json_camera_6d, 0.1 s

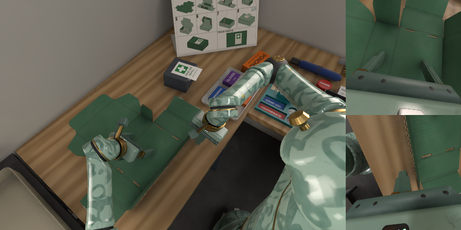R 94 92 770, -22 54 81, -77 -61 19, 0. L -120 104 789, 41 1 91, 79 49 -36, 96. Base. Camera 724, -2 -57 -82
{"right": {"position": [0.094, 0.092, 0.770], "rotation": [-0.598, 0.582, -0.550, -0.769, -0.609, 0.192], "gripper": 0.000}, "left": {"position": [-0.120, 0.104, 0.789], "rotation": [0.453, -0.871, -0.190, 0.793, 0.491, -0.361], "gripper": 0.096}, "base": [0.000, 0.000, 0.000]}

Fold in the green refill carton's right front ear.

{"right": {"position": [0.096, 0.079, 0.785], "rotation": [-0.602, 0.609, -0.516, -0.770, -0.614, 0.174], "gripper": 0.000}, "left": {"position": [-0.116, 0.112, 0.804], "rotation": [0.458, -0.871, -0.177, 0.791, 0.490, -0.367], "gripper": 0.096}, "base": [0.000, 0.000, 0.000]}
